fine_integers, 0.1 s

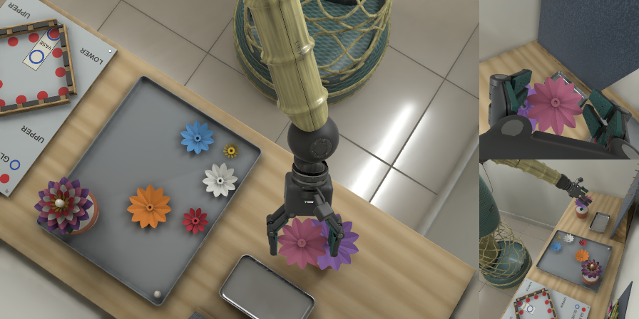R 862 139 227, 70 22 -68, 29 -96 0, 99. Camera 985 50 1382, -20 -6 -98, -32 95 0
86162,13927,22653,-27411,-4139,-12039,9861

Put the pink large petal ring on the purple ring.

84685,17106,23531,-27338,-4424,-11862,9855
